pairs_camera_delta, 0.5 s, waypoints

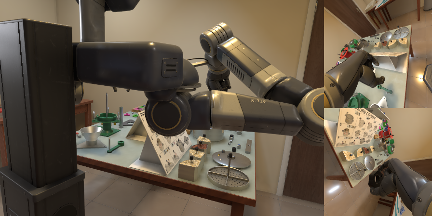R 198 -12 739, 37 90 22, -6 -22 97, 38, tips 15 10 125, 15 80 125, 7 45 63, -10 43 56, -22 41 51. L -179 -85 991, -4 98 21, -95 3 -30, 24, tips 15 -19 124, 15 -74 125, 6 -43 75, -10 -40 66, -21 -39 59. Base. Camera 493, 4 -98 -21

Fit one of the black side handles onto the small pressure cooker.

R: position x=+2 y=+1 z=+1 rotation rx=-0.1 ry=+0.0 rz=+0.1 grip=-15 thumb thumb_x=+1 thumb_y=+23 thumb_z=-3 index index_x=+2 index_y=-22 index_z=-4 middle middle_x=+0 middle_y=-1 middle_z=+0 ring ring_x=+0 ring_y=+0 ring_z=+0 little little_x=+1 little_y=-1 little_z=+1 | L: position x=+2 y=+0 z=+1 rotation rx=-0.1 ry=+0.0 rz=+0.1 grip=+1 thumb thumb_x=+0 thumb_y=+0 thumb_z=+0 index index_x=+0 index_y=+0 index_z=+0 middle middle_x=+0 middle_y=+0 middle_z=+0 ring ring_x=+0 ring_y=+0 ring_z=+0 little little_x=+0 little_y=+0 little_z=+0 | base forward=+113 left=-78 turn_left=+7.7
